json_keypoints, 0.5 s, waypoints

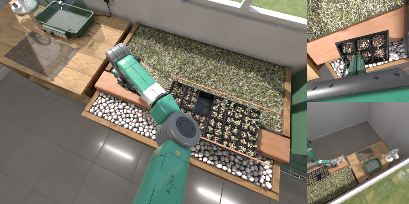R 508 263 127, -1 0 -100, -11 -99 0, 2. Base. Camera 252 21 726, 34 13 -93, 37 -93 0
{"arm": {"points": [509.9, 263.1, 247.2, 509.7, 273.9, 127.2, 507.3, 252.2, 127.2]}, "base": [0.0, 0.0, 0.000]}

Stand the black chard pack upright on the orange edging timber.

{"arm": {"points": [510.2, 289.9, 194.6, 509.5, 300.0, 74.6, 509.1, 279.5, 74.7]}, "base": [0.0, -0.5, 0.000]}
